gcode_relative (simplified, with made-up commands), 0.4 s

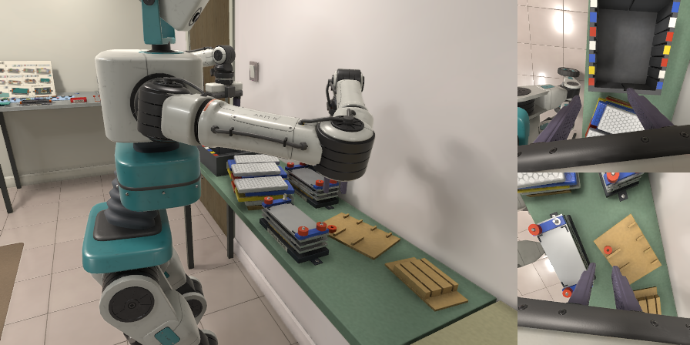R 456 -181 145, -1 0 -100, 93 -37 0, 32. L 300 335 177, 0 0 -100, 94 35 0, 91. Base. Camera 2 -863 500, 32 87 -37, 94 -33 2

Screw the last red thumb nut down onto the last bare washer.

T1 G91 G1 X12.6 Y11.4 Z-15.7 A0.1 B0.0 C34.9 S32.1
